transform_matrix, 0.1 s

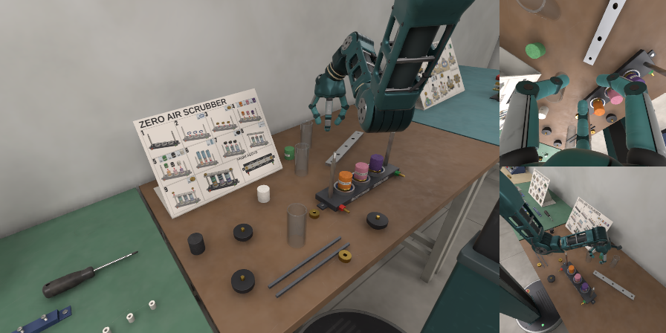R 433 -219 968, -1 -1 -100, -98 -19 1, 50, tips 0 -33 152, 29 17 153, -29 17 153. Base. Camera -113 436 1336, 72 -45 -53, -57 -82 -8
matrix: 0.186 -0.983 -0.009 0.433 -0.983 -0.186 -0.008 -0.219 0.006 0.011 -1.000 0.968; gripper: 0.050; thumb: 0.000 -0.033 0.152; index: 0.029 0.017 0.153; middle: -0.029 0.017 0.153
base: 0.000 0.000 0.000

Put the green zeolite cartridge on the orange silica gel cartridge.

matrix: 0.280 -0.960 -0.001 0.491 -0.960 -0.280 -0.003 -0.192 0.003 0.002 -1.000 0.955; thumb: 0.000 -0.034 0.153; middle: -0.029 0.017 0.152
base: 0.000 0.000 0.001
